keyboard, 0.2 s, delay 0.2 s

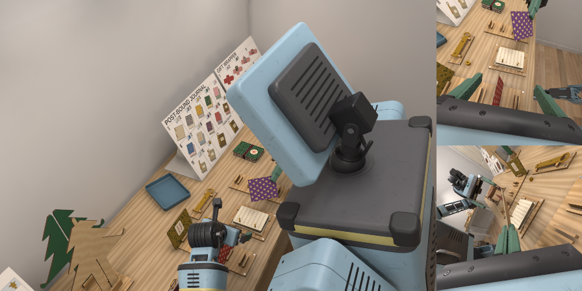R 132 938 929, -56 38 -74, -39 66 64, 1. L -26 926 703, 32 71 62, 89 -1 -46, 110. Base. Camera 1056, -5 64 77, 100 7 0

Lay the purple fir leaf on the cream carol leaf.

R> a7 f6 s22 k8 e10 l3 x1
